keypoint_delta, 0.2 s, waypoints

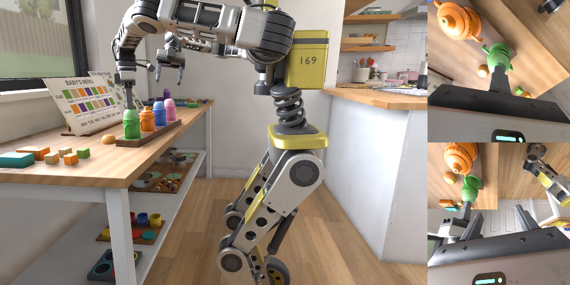R -175 29 1042, -6 81 -58, 99 14 9, 70. L -303 116 951, -1 100 0, 31 1 -95, 0. Base. Camera 1061, 0 26 97, 100 0 0

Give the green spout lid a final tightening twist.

R499500501501500499501500501 L499512501502500498502500498 B500500500
